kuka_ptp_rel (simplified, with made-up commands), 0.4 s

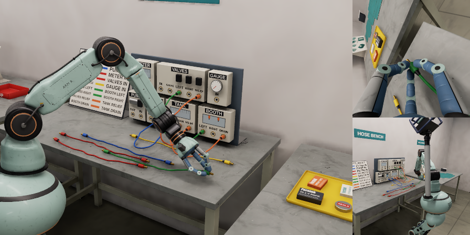R joints 37 42 102 -96 36 -37, 369 -503 58, -3 -79 -62, 2 62 -79, 12, tips 0 -12 146, 13 6 147, -13 6 147. Torso joints 256. Base. Camera -787 -1092 748, 79 50 -35, 53 -85 1

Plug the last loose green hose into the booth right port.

PTP_REL {A1 -0.12, A2 -1.28, A3 0.26, A4 0.96, A5 -1.75, A6 -2.86}
GRIP(0.0)
